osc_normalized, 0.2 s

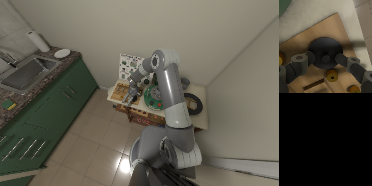R 479 345 842, -4 2 -100, -84 54 4, 39, tips 0 -33 176, 30 125 157, 0 29 178, -30 125 157. Base. Camera 8 173 1709, 53 12 -84, 23 -97 0

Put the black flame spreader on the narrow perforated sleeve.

[0.000, 0.000, 0.000, 0.000, 0.000, 0.000, 0.63, 0.000, 0.012, -0.012, 0.000, -0.025, 0.019, 0.000, -0.035, -0.019, 0.000, -0.029, 0.022, 0.000, 0.000, 0.000]
